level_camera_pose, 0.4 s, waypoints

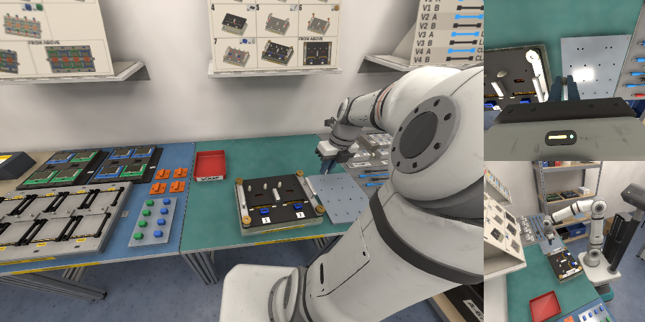R 303 422 403, 0 100 0, 99 -1 16, 11. Base. Camera 549, 0 68 73, 100 0 0
R576605351500600500599499516011 B500500500

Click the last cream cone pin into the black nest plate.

R554603349500600501599500515000 B501500500
